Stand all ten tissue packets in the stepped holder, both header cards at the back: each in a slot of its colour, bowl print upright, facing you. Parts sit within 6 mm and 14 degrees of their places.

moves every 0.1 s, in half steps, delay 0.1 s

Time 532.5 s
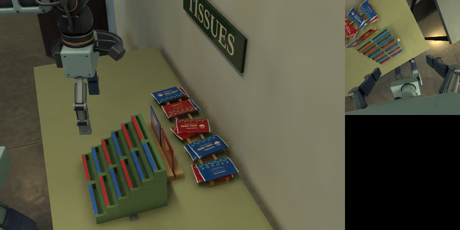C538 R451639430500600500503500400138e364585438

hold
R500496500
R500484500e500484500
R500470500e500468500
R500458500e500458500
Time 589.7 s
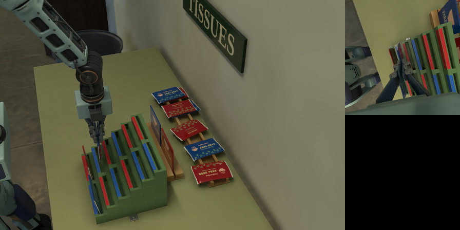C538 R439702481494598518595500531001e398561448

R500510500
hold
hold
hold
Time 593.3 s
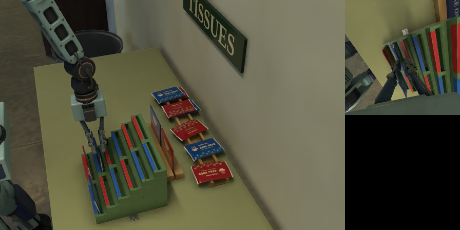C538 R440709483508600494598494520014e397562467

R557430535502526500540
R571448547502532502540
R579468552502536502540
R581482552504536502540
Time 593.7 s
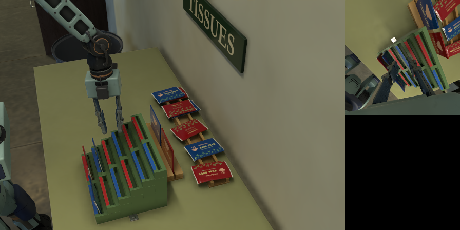C538 R454697492505600494600495498049e397562468

R581490550504536500540
R581494550502536500500
R581498552504536500500
R583502552504536498500
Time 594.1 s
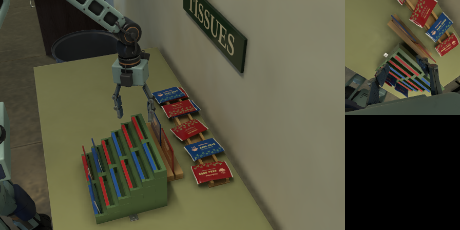C538 R472695504502600495595496470089e409570475

R583510552504538498500
R579522552504536500500
R579536550504534500500
R579548548504534498500
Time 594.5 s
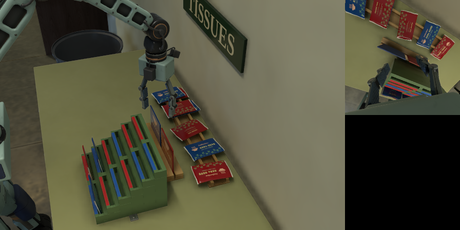C538 R490700515500600497583498445089e422583483

R577558548504534498500
R575562546504532498500
R569562543502528498500
R559556539502526498500
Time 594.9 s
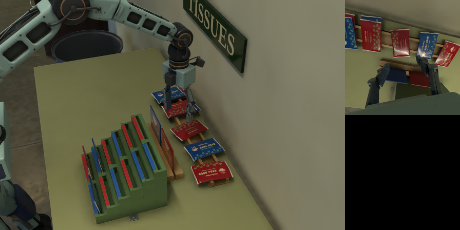C538 R505713525499600498568499426089e435604491

R547550531502520498500
R534540521504514498500
R520530512502508498500
R510518504502504498500
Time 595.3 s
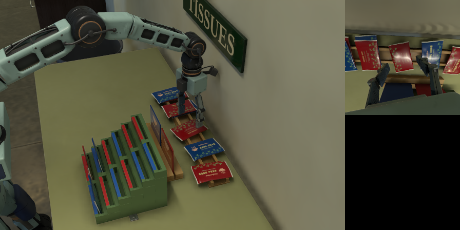C538 R513722530499600499558500419089e440619494

R502508502
hold
hold
hold
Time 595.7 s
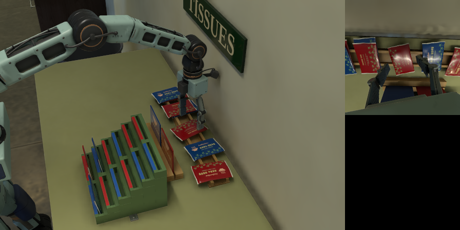C538 R513723530500600500558500419089e440619494

hold
R500506500500506500500
R500512502500512500500
R498518504500518500500
R498520504500522500500
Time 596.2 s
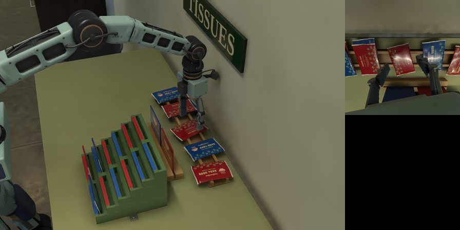C538 R513724530500600500553500415089e440620495

R498526502498518500500
R500530500498512500500
R500528502
R500522500502500500468
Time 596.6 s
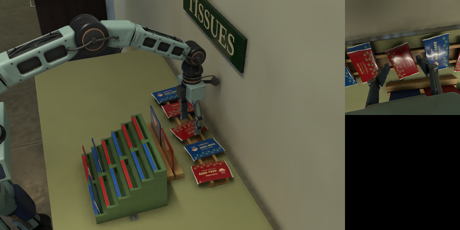C538 R513730531500600499542499409089e440625496

R500512500
R500506500500500500500
hold
hold
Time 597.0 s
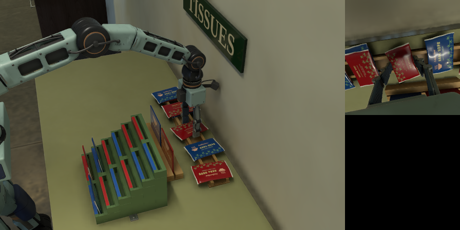C538 R513733531500600500543500410059e441626496

hold
hold
hold
R500498500
R500490498
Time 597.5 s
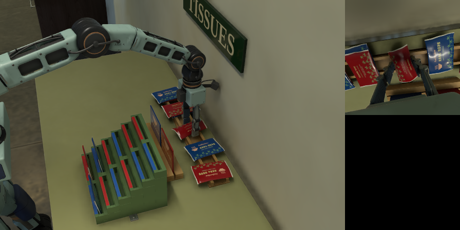C538 R513733531500600500543500410057e441626496

R498478496
R496458488
R494440476500502500500
R489426456
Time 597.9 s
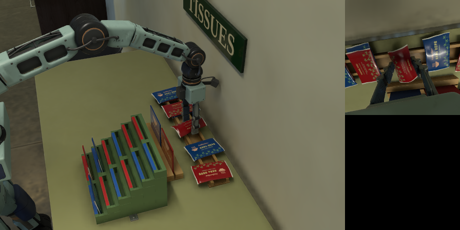C538 R512726529500600500543500410057e439618494

R485418440500502500500
R483418432500502500500e471412469
R478422426500504502500
R476434416498504502500
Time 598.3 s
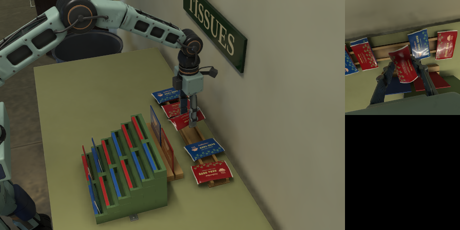C538 R509709516501600500541500409057e433598487

R476446404498504502500
R474456401500504502500
R472464399500504502500
R472474397498504502500
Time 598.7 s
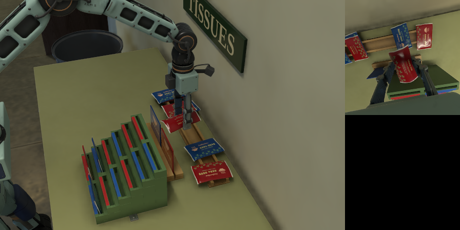C538 R503697495500600500538500408057e426584475

R472482395498504500500
R472490393500506500500
R472494395
R474498397498504502500
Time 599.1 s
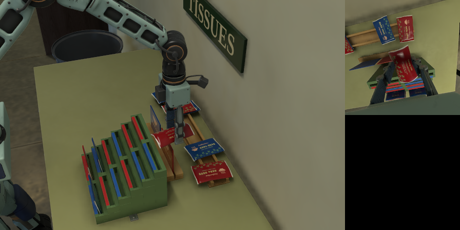C538 R497693472501600500535500406057e421576465

R474500403498504502500
R478502418
R485504436500504500500
R489510460
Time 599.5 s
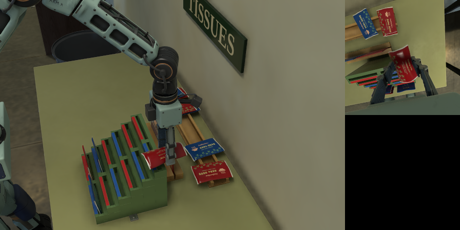C538 R492693452500600500532500405057e419574457

R494512480
R498508494
hold
hold
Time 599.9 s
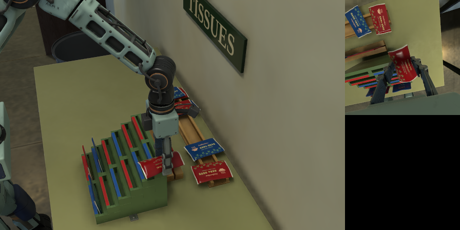C538 R491695448500600500531500405057e419574456

hold
hold
R502508500
R502514500
R500512500
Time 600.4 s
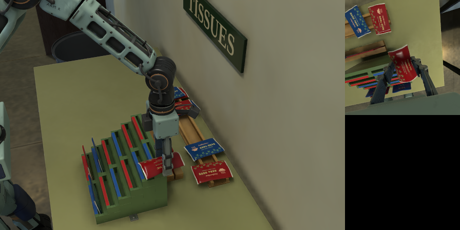C538 R491697448500600500531500405057e420575457

R498508500500500500533
hold
hold
hold
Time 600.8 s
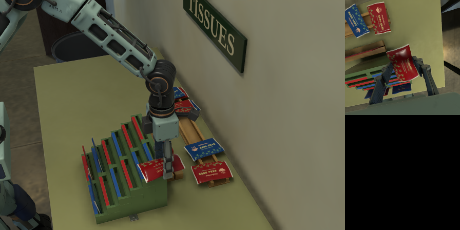C538 R491698448500600500531500405079e421575457

hold
hold
hold
R500498500504500502500
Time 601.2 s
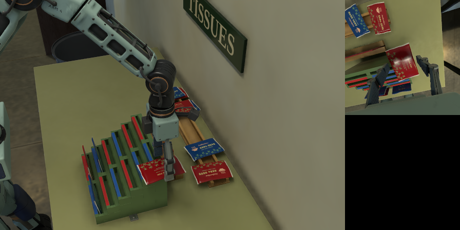C538 R491698448500600500531500405090e421575457

R498496496510500506500
R498496490520500508500
R498496486530500509500
R502496480534500511500
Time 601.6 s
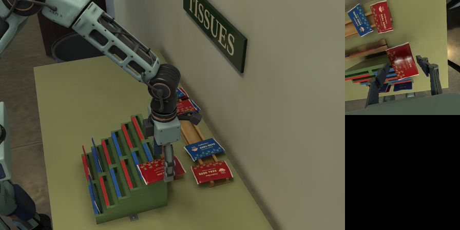C538 R491697446495599514531515406090e423577449

R508498476536500511500
R509500474536500511500
R509500472534500511500
R509500472534500511500
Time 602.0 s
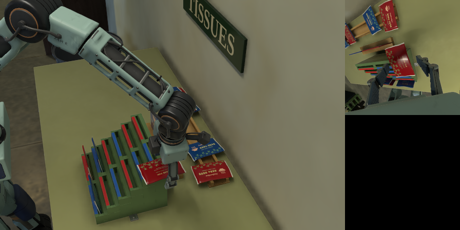C538 R493697440486591539529542414090e430587434

R509502474536500511460
R508510482536500511460
R504516488534500511460
R502518496532500511460
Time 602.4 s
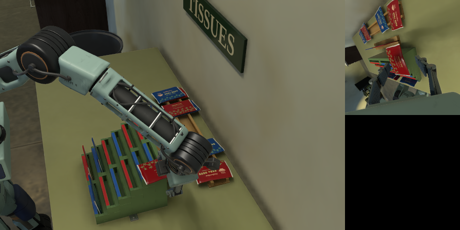C538 R494698436479576562524565428072e436603421

R500518498530500509470
R498514508526502507500
R494508516520502506500
R494502516514500504500
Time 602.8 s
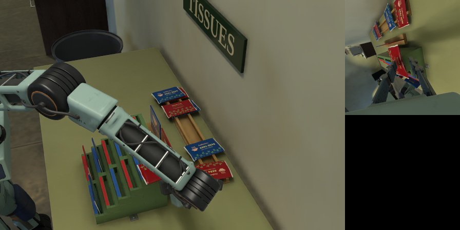C538 R494701437475561575519579442042e439616414

R496500510508500504500
hold
R500502502
hold
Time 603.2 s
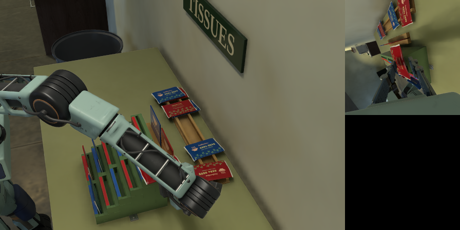C538 R493701439474558577518582445042e440618413

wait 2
R494502506500496500500
R488504514
R488504520
R492500518500498498500
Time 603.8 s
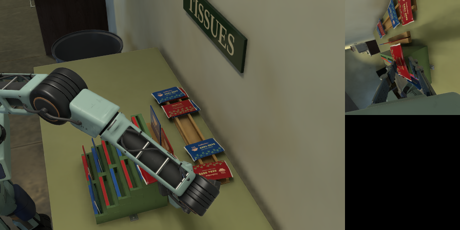C538 R491702441472558577519582446042e440616414

R496492512
R498482506500500500500
R500474502
R500470500
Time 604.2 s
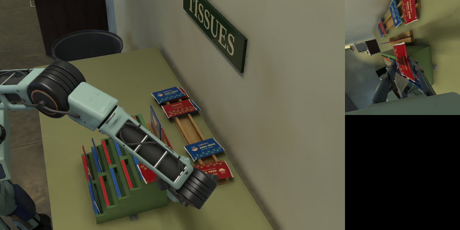C538 R491699443472558577520582446042e439613415

R498470502
R498474504500500500465
R498484504
R498494504
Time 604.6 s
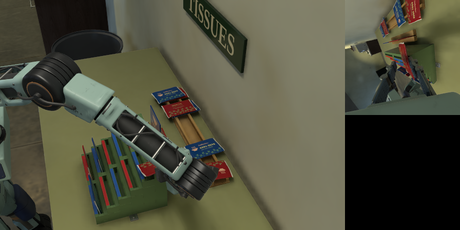C538 R490693444473558577520582446035e437609416

hold
hold
hold
R500498500
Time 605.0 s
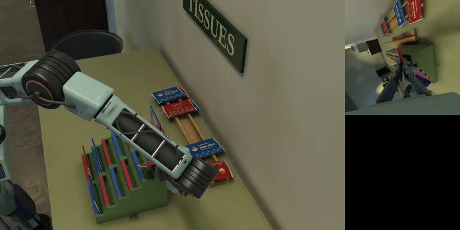C538 R490693444472558577520582446003e437609416

R498490500500502502500
R494482502496504502500
R488478502488510504500
R482480502482516506500
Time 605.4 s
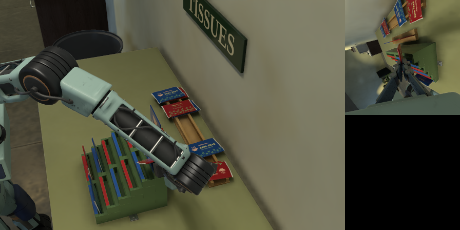C538 R489690444474560576516580442003e435603418

R476482502478520508500
R472484505474524511500
R472484505472524513500
R472484505472524513500
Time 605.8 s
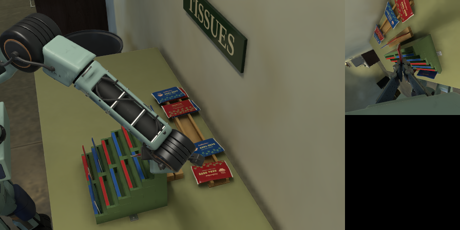C538 R483686445482572567499568427002e427588425

R474484503472524513500
R472482505474524513500
R472484505474524511500
R472488505472524513500
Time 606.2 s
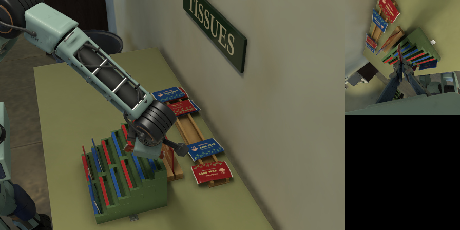C538 R478683446487583555479551417002e418575434

R472490505472524513500
R472492503474524511500
R472496503474526509500
R472502505474528509500
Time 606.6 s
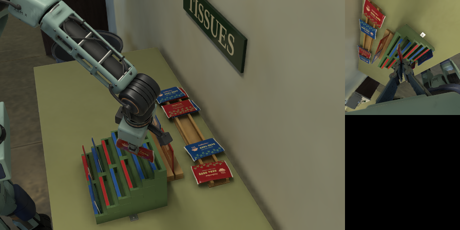C538 R471681447489591539459532415002e410568443

R472512505476528504500
R472520505478530500500
R472524503478530496500
R472526505478530496500
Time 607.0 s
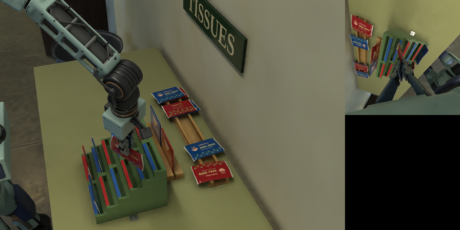C538 R465685448496597525440517422002e401562449

R472528505478532496500
R472530505480532496500
R472530503480532496500
R474530503478532496500
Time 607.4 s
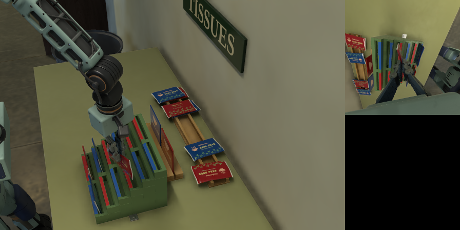C538 R459691449503600509423508437002e395560454

R474530505478530496500
R472530505478530496500
R474530503480530496500
R476526502482526496500
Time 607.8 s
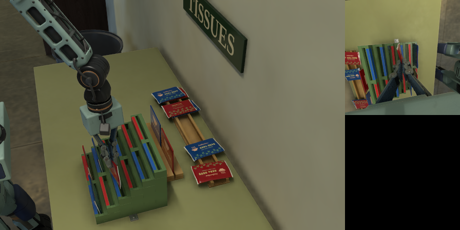C538 R453698449506600492411502455002e394560461

R480524502486522496500
R484522502488518498500
R492520500492512500500
R496518500496506500500
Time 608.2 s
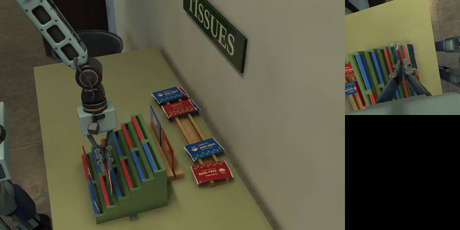C538 R450703450506598482406500467002e396561468

R498510500
hold
hold
hold
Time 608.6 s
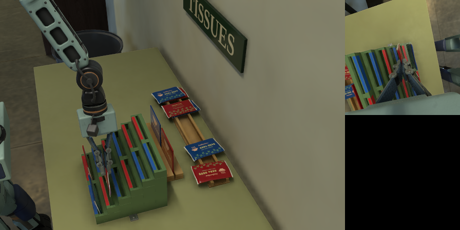C538 R450704450506598482405500468002e397562469

hold
R498508502
R496518504502500500500
R496524502
R500524500
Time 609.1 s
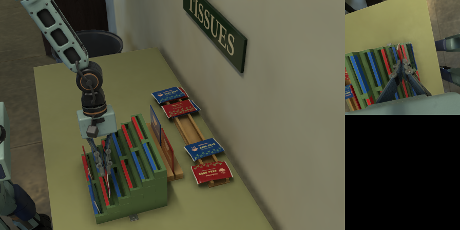C538 R449707450506598483405500468002e399563469

R500520504
R498514508
R494508514
R494502518502500500500
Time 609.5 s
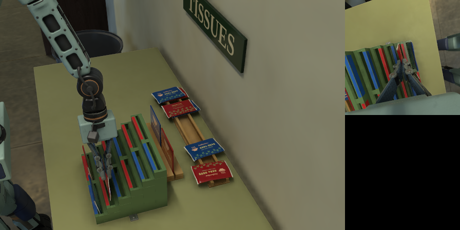C538 R449711451506598483405500468002e402565471

R496504510510500504500
R500508498518500506500
R504512488522500506500
R506516486524500506500
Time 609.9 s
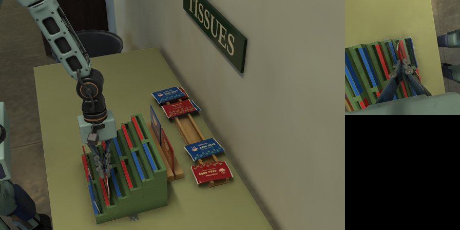C538 R448712453503600491405500468002e405565463

R504518488520500504500
R502518492516502502500
R500516494510508496500
R500512494504512494500
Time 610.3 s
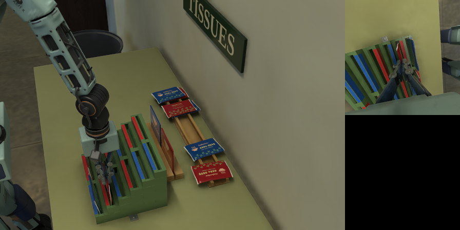C538 R449716450501600505405503470002e409567452

R500506496502510494500
R500502498500506498500
R500500498500504500500
hold
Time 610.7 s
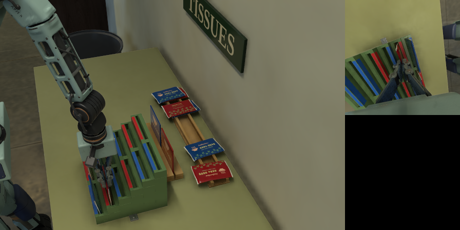C538 R449717449504600506403506476002e410567451

hold
R500500500500500500508
hold
hold
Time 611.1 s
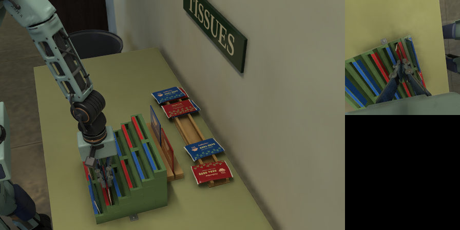C538 R449717449505600506403506477007e410567451

hold
hold
R500488500
R502470500
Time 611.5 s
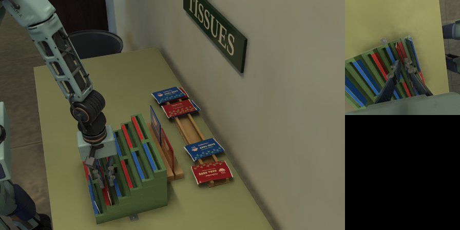C538 R449717449505600506403506477014e408566451

R514444506500494500500
R532424511500486500540
R556424519498476500540
R579440524498468500540
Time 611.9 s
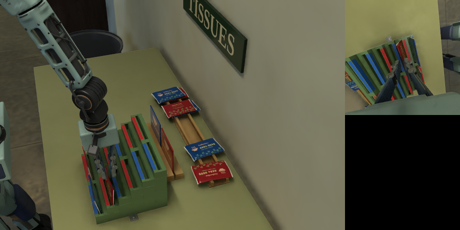C538 R454704451505600506405506470016e399562454

R593460530498462500540
R595478530498462500540
R595486532498462500540
R595492530498462498529
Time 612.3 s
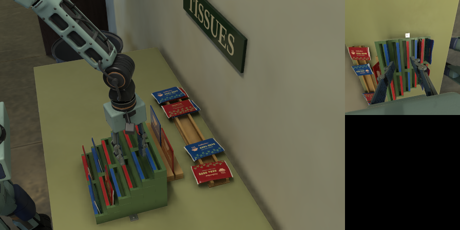C538 R474695458503600505417505445068e409566456

R587496528498462498500
R577498524498462498500
R564498521498462498500
R556500519500460498500
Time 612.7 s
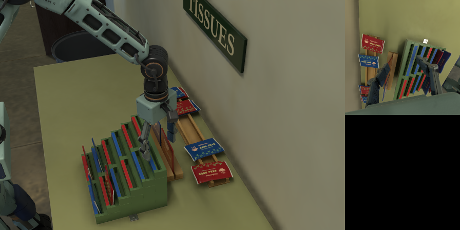C538 R492695464501600504437504423089e420574457

R552506517500462498500
R550516515498462498500
R550528517498462498500
R550538517498462498500
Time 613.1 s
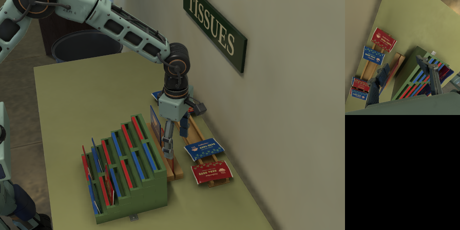C538 R503697467500600503462503407089e429582457

R552544517498462500500
R550546517498462500500
R550546517498462498500
R550546517498462498500
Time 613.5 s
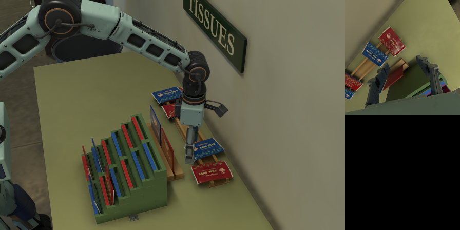C538 R514707471499600502491502400089e439596458

R548546517500464498500
R546544515500466498500
R540538513498470498500
R534536511498476498500
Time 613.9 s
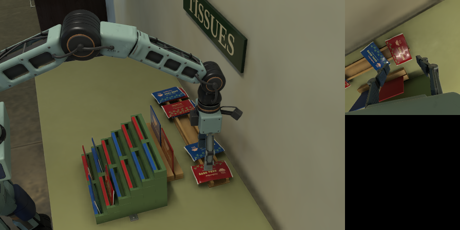C538 R524716475499600501518501402089e447611460

R522530508500484498500
R512524504500492498500
R506514502500496498500
hold
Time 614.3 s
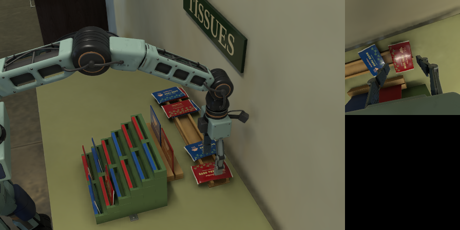C538 R529723476500600500529500404089e449618461

hold
hold
hold
R504512502500506500500
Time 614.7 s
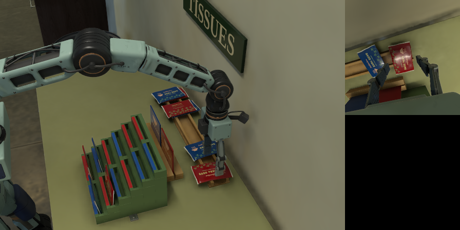C538 R529723476500600500529500404089e449618461

R510526504500510500500
R510536504500508500500
R506534502500504500500
R502526500500502500500
